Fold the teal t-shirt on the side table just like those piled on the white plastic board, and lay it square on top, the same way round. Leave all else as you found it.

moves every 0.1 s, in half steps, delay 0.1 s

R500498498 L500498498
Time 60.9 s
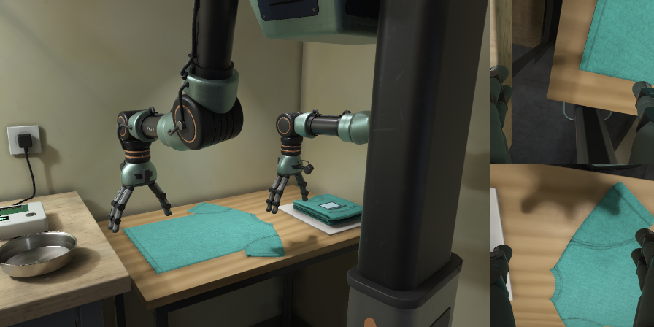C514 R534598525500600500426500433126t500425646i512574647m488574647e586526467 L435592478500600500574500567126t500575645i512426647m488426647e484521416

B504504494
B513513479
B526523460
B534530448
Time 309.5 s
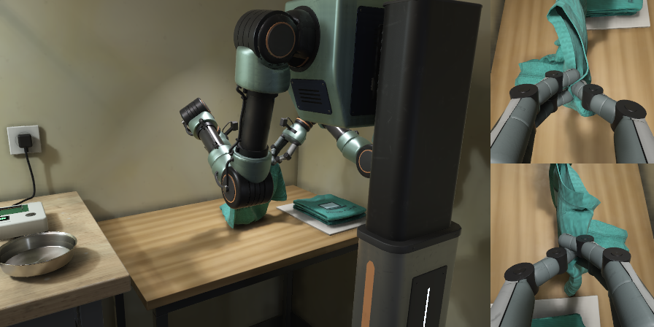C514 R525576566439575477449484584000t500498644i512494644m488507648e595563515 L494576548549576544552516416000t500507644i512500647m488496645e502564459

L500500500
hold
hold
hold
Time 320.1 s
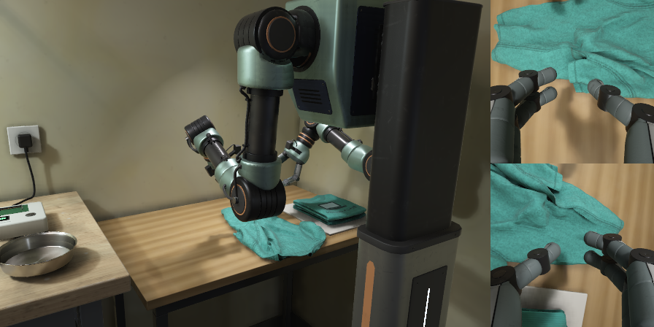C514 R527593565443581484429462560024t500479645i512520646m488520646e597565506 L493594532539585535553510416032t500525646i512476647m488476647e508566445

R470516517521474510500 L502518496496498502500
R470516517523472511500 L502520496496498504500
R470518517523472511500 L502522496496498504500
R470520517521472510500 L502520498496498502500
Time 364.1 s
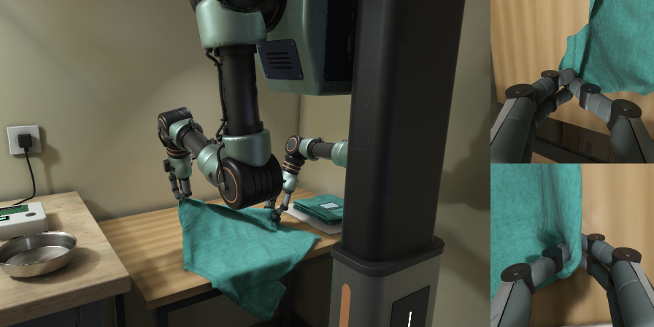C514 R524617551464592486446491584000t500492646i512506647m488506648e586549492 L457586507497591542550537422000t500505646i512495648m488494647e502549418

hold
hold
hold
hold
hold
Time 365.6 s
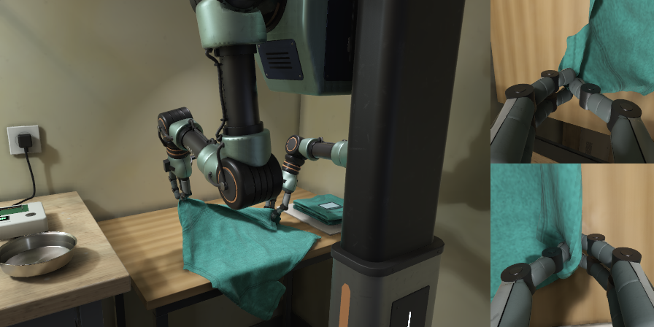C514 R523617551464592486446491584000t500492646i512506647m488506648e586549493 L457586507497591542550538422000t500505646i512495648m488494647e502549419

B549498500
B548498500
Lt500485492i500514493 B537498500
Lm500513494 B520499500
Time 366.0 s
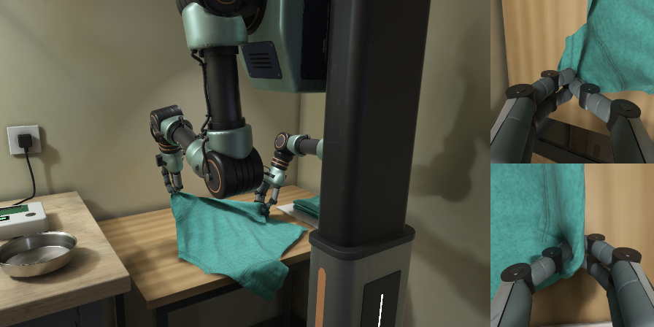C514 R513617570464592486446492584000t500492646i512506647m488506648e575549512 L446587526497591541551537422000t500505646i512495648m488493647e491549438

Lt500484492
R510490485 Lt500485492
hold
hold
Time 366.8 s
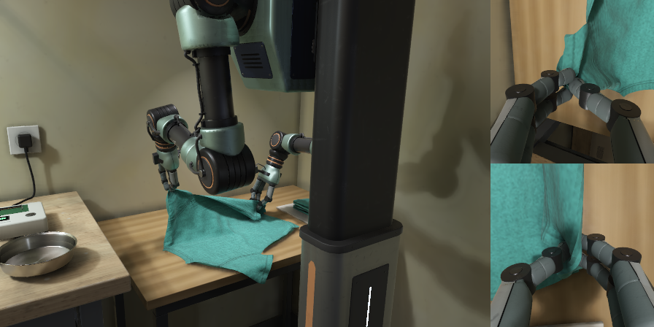C514 R512617572464592486446492584000t500492646i512505647m488506648e575549513 L445587528497591542550537422000t500505646i512495648m488493647e491549438

hold
hold
hold
hold
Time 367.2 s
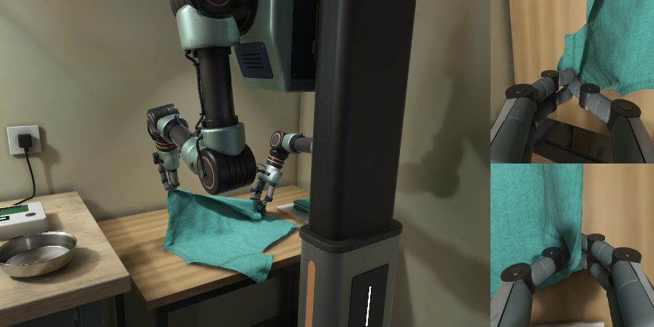C514 R512617571464592486446491584000t500492646i512505647m488506648e575549513 L445586527497591542550538422000t500505646i512495648m488493647e491549438

hold
hold
R498498504502500500500 L497498506
R493500511504500500500 L490500515502500502500
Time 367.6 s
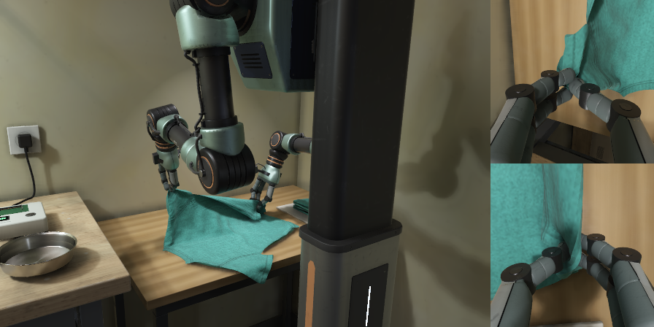C514 R512617571464592486446491584000t500492646i512505647m488506648e575549513 L445586527497591542550537422000t500505646i512495648m488493647e491549438

R488500521506500501500 L485502524504500502500t500483492i500515493m500514494
R485502522506502501500 L483504526t500484492i500514493m500513494
R485502524508502501500 L482502530504502502500t500483491m500514493
R485502526510502501500 L482502532506502503500t500481489i500517491m500516492
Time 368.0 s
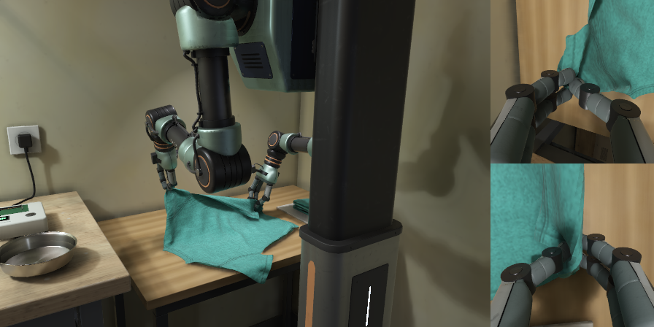C514 R510617575464593489446488583000t500492646i512506647m488506648e573548515 L442587532496590543550539423000t500505646i512495648m488493647e488549442

R484502530510502501500 L480502534t500478487i500519490m500518491
R482502530510502501500 L478502534504500502500t500476485i500521488m500520489
R480502532510502501500 L478502538506500503500t500473483i500523487m500522488
R480502530510502501500 L478504538506502503500t500471480i500525485m500524486
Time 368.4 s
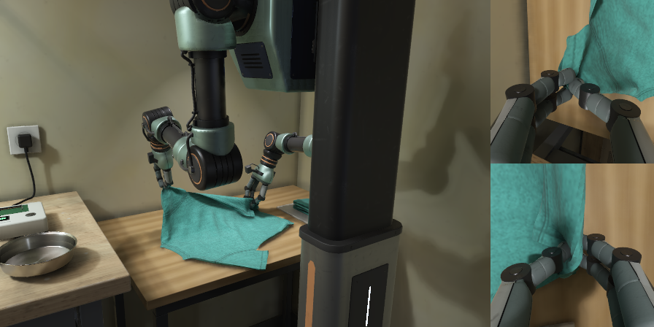C514 R505618582463593497448482583000t500492646i512506647m488506648e569547519 L438588540495589546549542424000t500505646i512495648m488493647e483549448

R482502530510502501500 L478502538506502505500
R482502530510502501500 L478502536506500505500
R482500530510502501500 L480502536506500503500t500475483i500516490m500523488
R483502528508500501500 L482504534504500502500t500480488i500511494m500518491
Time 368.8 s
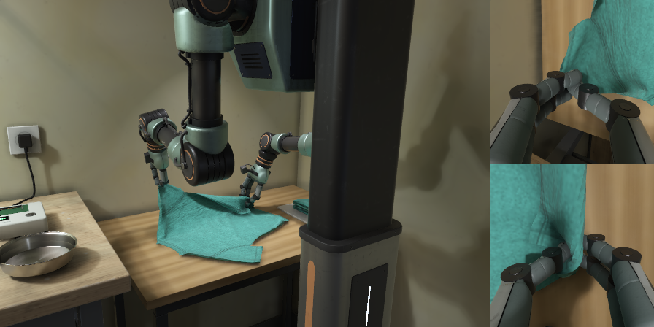C514 R501619589462592504449476582000t500492646i512506647m488506648e565546522 L433589549493587549547546425000t500503645i512502644m488493647e478548453

R483502524508500501500 L482502530504500502500t500486493i500507497m500514495
R485500522508502501500 L485502526504500502500t500487493i500506497m500513495
R490500519508502501500 L485500524504502502500
R492500517506502503500 L490500519t500486493
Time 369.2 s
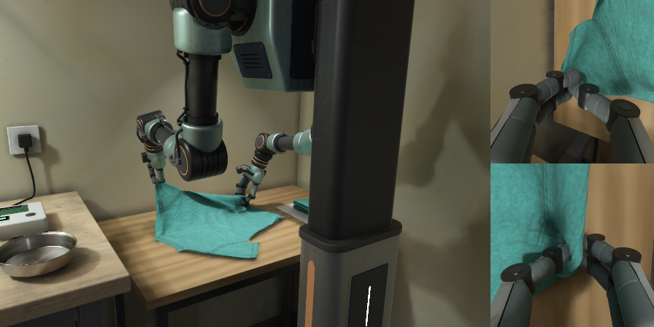C514 R498620594462592508449472582000t500492646i512506647m488506648e563544525 L429590554492586551546549426000t500504645i512501646m488493647e476548457

R495500509504500502500 L495498511502500500500i500508496
R500498504502500500500 L500498502502500500500
R502498498
hold
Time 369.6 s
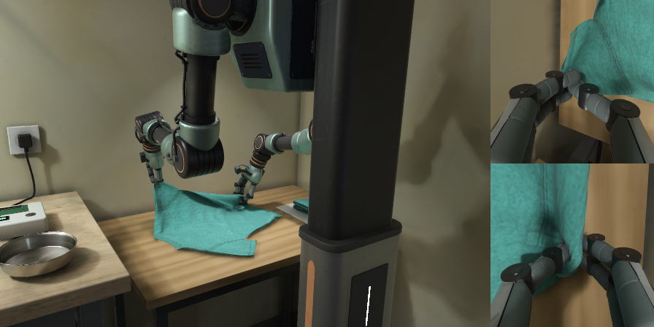C514 R497620597461591511450469581000t500492646i512506647m488506648e562544526 L428591557492585552545550426000t500504646i512501646m488493647e474547459

L500498498
hold
hold
hold
hold
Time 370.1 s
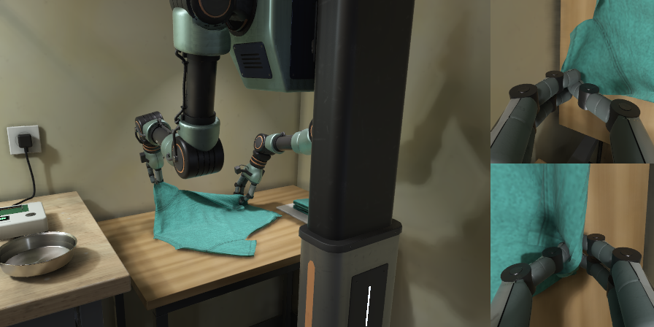C514 R497620596461591511450469581000t500492646i512506647m488506648e562544526 L428591557492585553545550426000t500504646i512501646m488493647e474547459

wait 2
R498498500500498500500 L507498493500498498500
R498500502500496498500 L514498487501498494500
R496500504500494498500 L520498484503498492500
R496500504500492498500 L522498480503498492500
R494500503498490496500 L525498479501498490500
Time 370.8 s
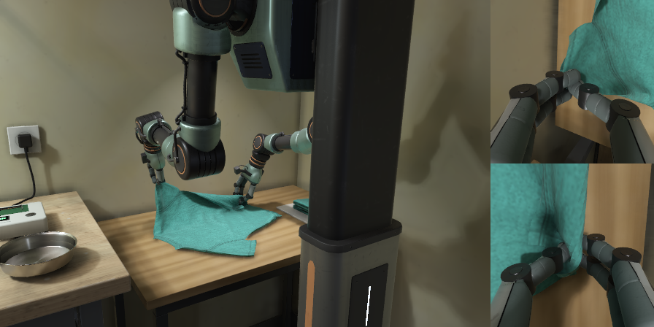C514 R496620597462592510447470579000t500492646i512506647m488506648e560543528 L430591555495584553548549427000t500504646i512501646m488493647e476548456

R494500503498490496500 L527498477501498488500
R493500505500490496500 L527500479503498488500
R493502505500490496500 L529502475503498488500
R493500505500490496500 L531502475503498488500
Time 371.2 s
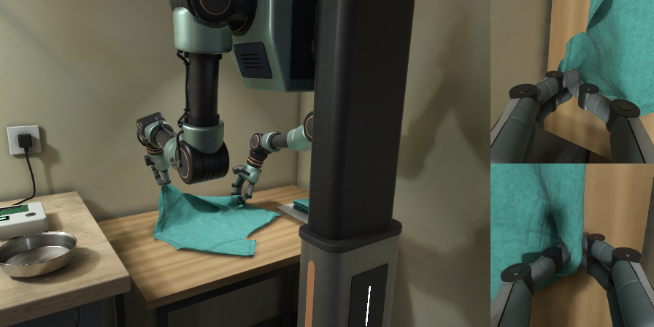C514 R495621598464593507442472576000t500493646i512505647m488506648e558541531 L435591552500584554552546429000t500504646i512501646m488493647e478548452

R493500505498490496500 L533506472503496488500
R493500505498490496500 L533506474505496491500
R494502503500490496500 L535510472507496491500
R494502503500490496500 L535512472509498491500
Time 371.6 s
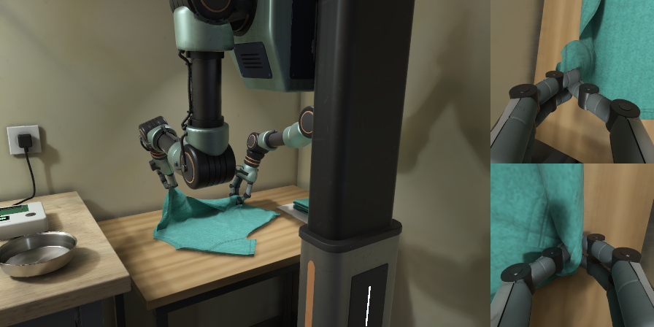C514 R493622600466594503435474571000t500493646i512505647m488506648e555537537 L442592546505582557558544431000t500504646i512501646m488493647e483549444

R494500503500492498500 L538516470507498491500
R496498504500494498500 L535516472507496491500
R496500502500494498500 L537520472509496491500
L538522470509496491500
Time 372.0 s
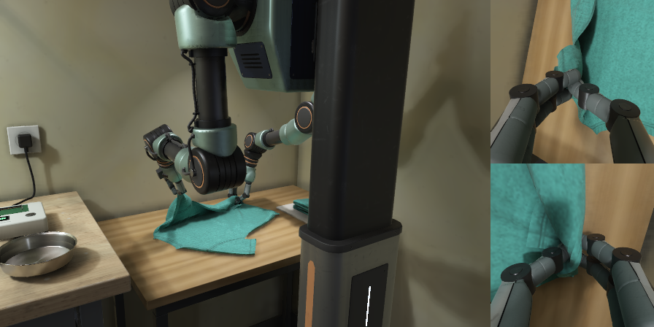C514 R492622600468595502431475568000t500493646i512505647m488506648e553535539 L449595541509579561562544435000t500504646i512501646m488493647e487549438

L537524472509496493500
L535528472508496497500
L535532472508498497500
L533534474506498497500
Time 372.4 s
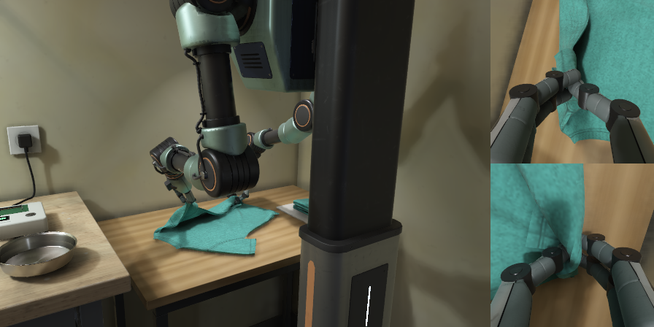C514 R491622600468595501430476567000t500493646i512505647m488506648e552534540 L457601535510574567566545440000t500504646i512501646m488493647e495547429

L529532479506498497500
L526534481506496499500
L524536483508496499500
L522538482506498499500
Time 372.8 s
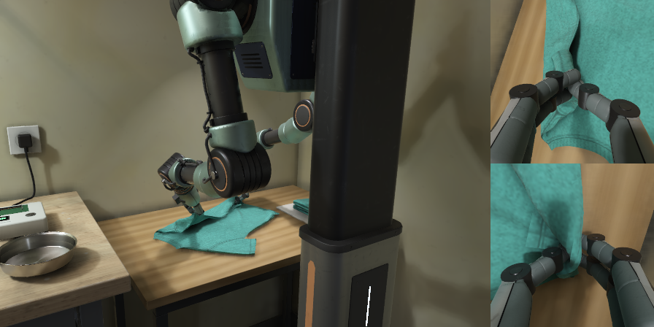C514 R491622600468595501430476567000t500493646i512505647m488506648e552534540 L463608531510570570568547443000t500504646i512501646m488493647e499546425

L518536486506498501500
L514532487
L513532489504498500500
L511530491
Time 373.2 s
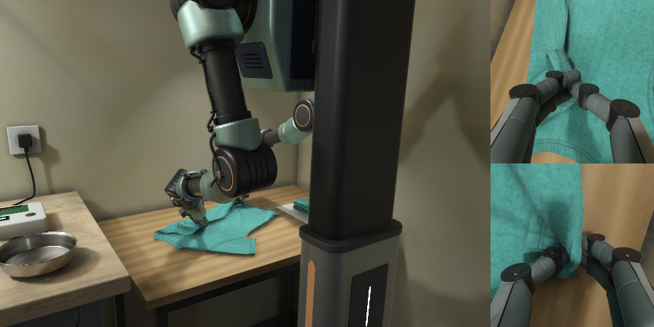C514 R491622600468595501430476567000t500493646i512505647m488506648e552534540 L467616529509568573569549446000t500504646i512501646m488493647e500545424

L509524493504500500500
L504512496
L502504496
hold
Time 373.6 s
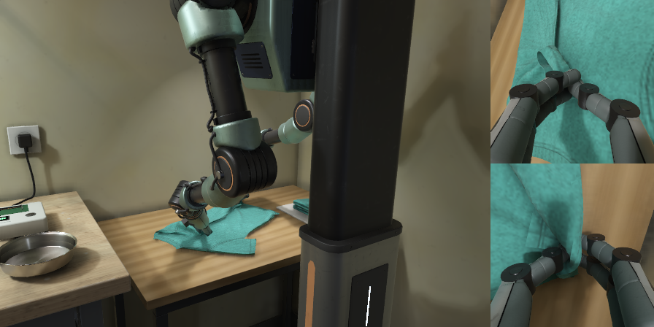C514 R491622600468595501430476567000t500493646i512505647m488506648e552534540 L468620528509566575569550447000t500504646i512501646m488493647e500545424

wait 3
R502500498t500527483i500480488m500477487 L500502498t500489494i500505497m500511495
Rt500512492i500493495m500492494 L500506498t500500497i500495499m500501497
R500500500t500493498i500509499m500508498 L502504498498500498500t500512500i500485501m500491499
R496498502t500486500i500514500m500514499 L502498498495498493500t500517501i500484501m500487500
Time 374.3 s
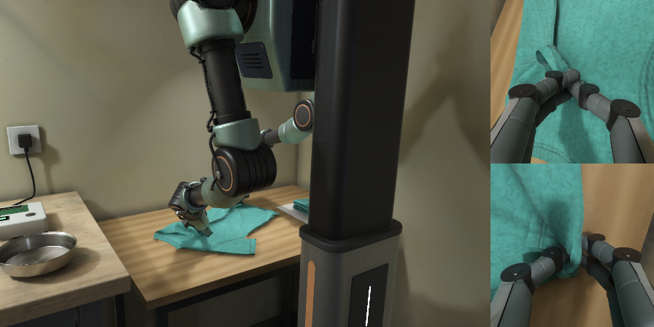C514 R492623600468595501430476567000t500493646i512506647m488506647e552534540 L468621528509566574569550447000t500504645i512499645m488493647e500545424

R494496503t500485501i500515501m500515500 L502496498489498491500t500517501i500484501m500487500
R491496505t500490501i500510501 L504496496487498488500t500509500m500493500
R489496507t500497500i500503500m500504500 L509498495486500484500t500503500i500495500
R487494509502500502500 L511500491484500482500
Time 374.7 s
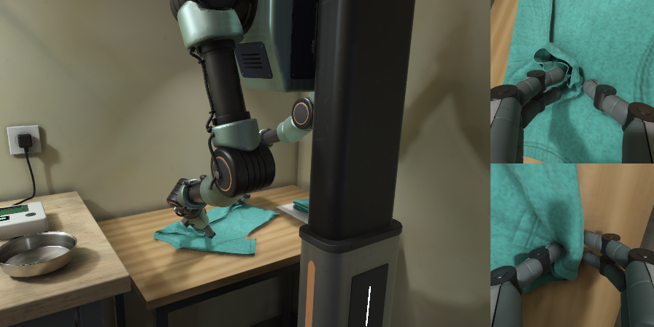C514 R490623602468595501430476567025t500478645i512521647m488521646e550532543 L469621527513571569573541445024t500522645i512482646m488480646e499546425

R487496511504500504500m500499500 L511502489482500482500t500499500
R485496512504500504500 L514502487482498484500
R485496510504500504500 L515502488486498484500
R483496512504500504500 L518502486488500485500
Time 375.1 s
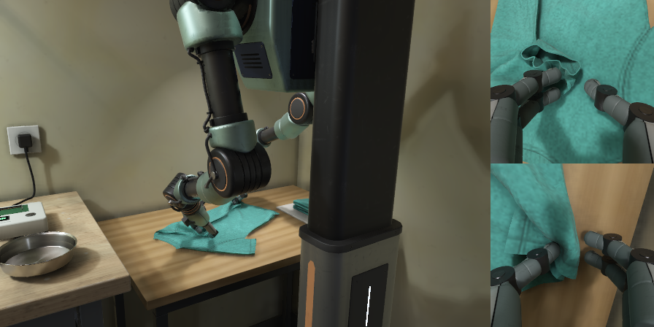C514 R487622604466594503430473566025t500478645i512520646m488520646e547528547 L471622525522577561577525441024t500521645i512481646m488480646e498546427

R485498512504500502500 L520498484490502485500
R485494510504500502500 L520494484489500487500
R487490509504500504500 L518488486491500489500
R491488505504500504500 L515480488493500493500
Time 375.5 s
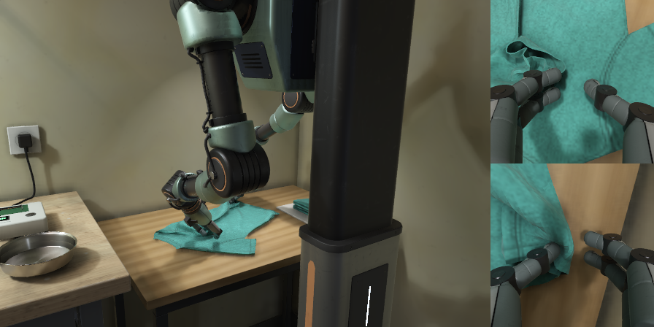C514 R483622607464593505431470565025t500478645i512520646m488520646e543520553 L475621522530578555579512440024t500521645i512481646m488480646e498546427

R496480504 L511468491496500496500
R500470500500500502500 L507462495498500496500
R505464494498498502500 L504460496
R511452491496498502500 L500450498500500498500
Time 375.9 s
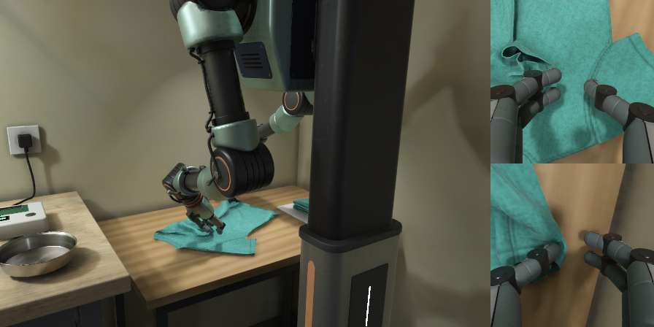C514 R482619608462592506431468565025t500478645i512520646m488520646e545525549 L477616521532579553579508440024t500521645i512481646m488480646e499546426

R518442486492498499500 L498442500502500498500
R527432479490500497500 L496438502502502496500
R535426472489500495500 L496438504502502496500
R533444474491498495500 L496452504
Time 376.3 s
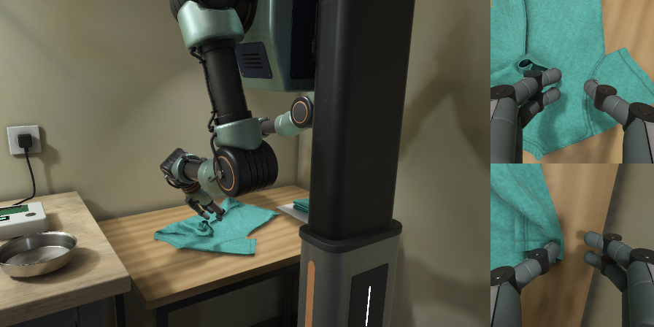C514 R486606605463593501430472566025t500478645i512520646m488520646e552535539 L477604521534577553579507439024t500521645i512481646m488480646e500545424

R518472486 L498476500502500498500
hold
R500498500
hold
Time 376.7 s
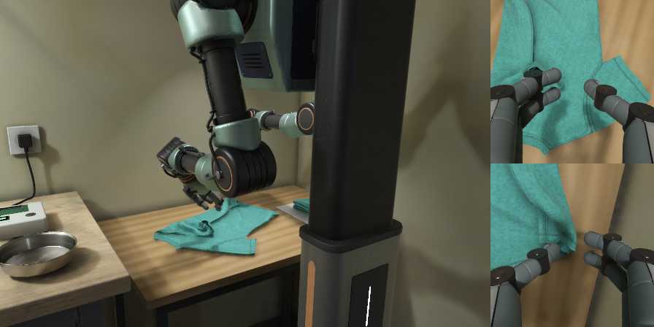C514 R489601602465594497429476566025t500478645i512520646m488520646e554536538 L476599521535576554579507439024t500521645i512481646m488480646e500545424

hold
R500498498
R500496500
hold
